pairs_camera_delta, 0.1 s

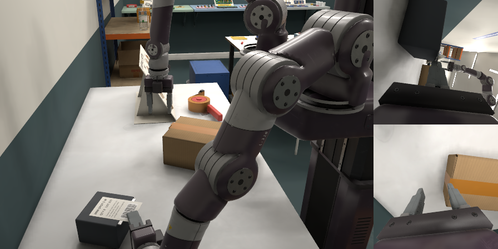R -97 -55 1197, 0 90 43, 100 3 -7, 58. L -132 230 818, -37 -40 84, -2 -90 -43, 0. Base. Camera 1397, -1 -90 -43

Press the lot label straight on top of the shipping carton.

R: position x=+0 y=+0 z=+0 | L: position x=+0 y=-20 z=-10 grip=-1 | base forward=+0 left=+0 turn_left=+0.0
